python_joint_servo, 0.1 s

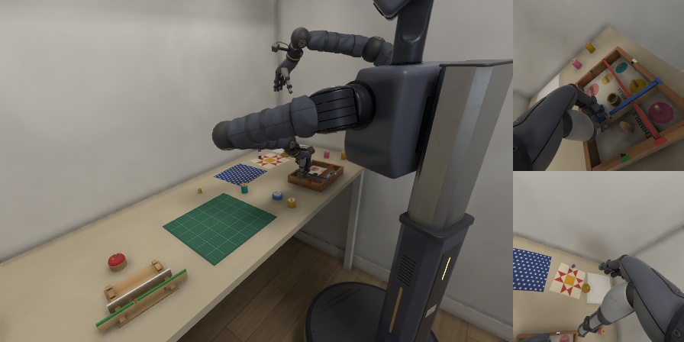R joints 113 10 -88 82 -104 88 -108, 577 40 402, 0 0 -100, 100 0 0, 96, tips 15 -12 123, 21 106 124, 4 106 125, -13 107 122, -28 104 102. L joints 72 38 -103 110 56 -32 15, 443 16 38, 5 -7 -100, -35 93 -8, 0, tips 15 -40 124, 24 -55 125, 6 -55 125, -10 -43 56, -22 -42 51. Torso joints 710. Base. Camera -394 664 542, 82 -39 -42, -46 -89 -6
right.servo_j([1.974, 0.175, -1.528, 1.430, -1.807, 1.538, -1.888])
right.gripper.move(0.096)
right.move_thumb(0.015, -0.012, 0.123)
right.move_index(0.021, 0.106, 0.124)
right.move_middle(0.004, 0.106, 0.125)
right.move_ring(-0.013, 0.107, 0.122)
right.move_little(-0.028, 0.104, 0.102)
left.servo_j([1.254, 0.670, -1.796, 1.926, 0.971, -0.563, 0.260])
left.gripper.move(0.000)
left.move_thumb(0.015, -0.040, 0.124)
left.move_index(0.024, -0.055, 0.125)
left.move_middle(0.006, -0.055, 0.125)
left.move_ring(-0.010, -0.043, 0.056)
left.move_little(-0.022, -0.042, 0.051)
torso.move(0.710)
base.move(0.000, 0.000, 0.000)

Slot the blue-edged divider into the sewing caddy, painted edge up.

left.servo_j([1.245, 0.667, -1.797, 1.920, 0.962, -0.560, 0.262])
left.move_thumb(0.017, -0.053, 0.119)
left.move_index(0.022, -0.048, 0.123)
left.move_middle(0.006, -0.049, 0.122)
left.move_little(-0.021, -0.041, 0.052)
